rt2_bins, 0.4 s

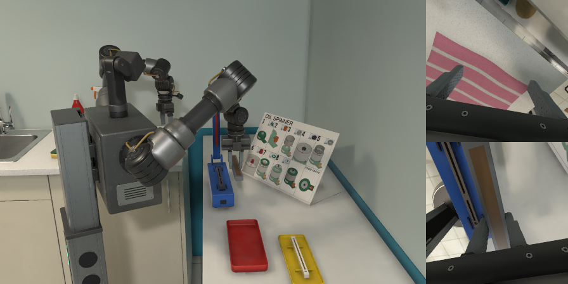R 488 -8 991, 0 1 -100, 94 -35 0, 29. L 376 509 1035, 0 0 -100, 0 -100 0, 110. Camera -207 -1361 1618, 38 86 -33, 91 -41 -2

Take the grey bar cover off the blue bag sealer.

0 144 93 77 127 127 130 255 128 128 128 128 128 128 0
